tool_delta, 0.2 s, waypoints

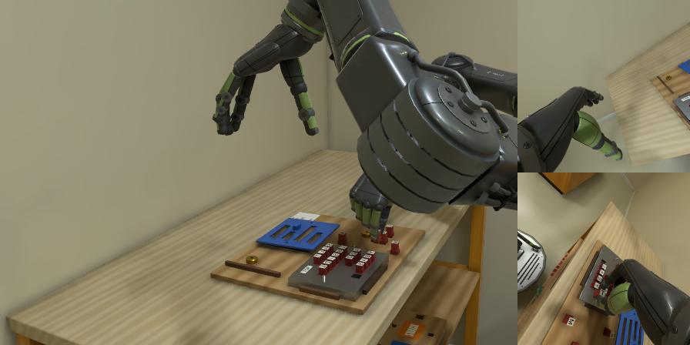R 215 428 1028, -2 97 23, -61 17 -78, 2, tips 15 34 124, 16 57 125, 7 45 63, -10 42 56, -22 42 51. L 9 146 744, 0 100 0, 91 0 -41, 96, tips 15 12 123, 21 -106 124, 4 -106 125, -13 -107 122, -28 -104 102. Base. Camera 515, -1 27 96, 100 5 0

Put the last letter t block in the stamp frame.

R500518497507503530498t502511497i502490496m500500500r500499500l501499500 L500500500500500500500 B500500500
